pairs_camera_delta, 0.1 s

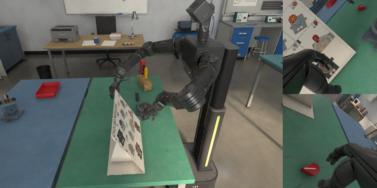R -204 18 1517, 0 85 52, -59 42 -69, 44, tips 13 11 104, 20 67 106, 6 67 105, -8 34 55, -18 33 50. L 44 163 1220, 0 86 52, 99 5 -9, 42, tips 12 -12 104, 20 -67 105, 5 -67 105, -8 -34 55, -18 -33 50. Base. Camera 854, 0 -86 -51

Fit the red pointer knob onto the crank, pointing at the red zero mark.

R: position x=-3 y=+4 z=+1 rotation rx=-0.2 ry=-0.2 rz=+0.2 grip=+1 thumb thumb_x=+0 thumb_y=+0 thumb_z=+0 index index_x=+0 index_y=-1 index_z=+0 middle middle_x=+0 middle_y=+0 middle_z=+0 little little_x=+0 little_y=+0 little_z=+0 | L: position x=+0 y=+0 z=+0 grip=+1 thumb thumb_x=+0 thumb_y=+0 thumb_z=+0 index index_x=+0 index_y=+0 index_z=+0 middle middle_x=+0 middle_y=+0 middle_z=+0 ring ring_x=+0 ring_y=+0 ring_z=-1 little little_x=+0 little_y=+0 little_z=+0
